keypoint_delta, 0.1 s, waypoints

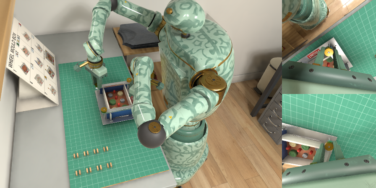R -164 779 841, 0 100 0, -72 0 70, 26. L 40 777 729, 0 100 0, -51 0 -86, 26. Base. Camera 867, 4 70 71, 100 -6 0

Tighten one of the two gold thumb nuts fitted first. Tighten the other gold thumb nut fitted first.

R499500502472499513528499487 L500501501507501529494501469 B500500500
